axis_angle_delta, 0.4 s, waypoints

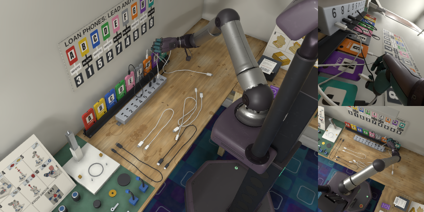R 731 -97 176, 95 18 -25, -14 97 17, 7, tips 18 31 107, 18 63 108, 7 43 74, -10 40 66, -21 39 59. Base. Camera -175 811 1168, 45 -47 -76, -72 -69 0

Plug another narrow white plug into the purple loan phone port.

position: -0.6 -0.2 0.0; thumb: 0.0 -0.1 0.0; index: 0.0 0.0 0.0; middle: 0.0 0.0 0.0; little: 0.0 0.0 0.0
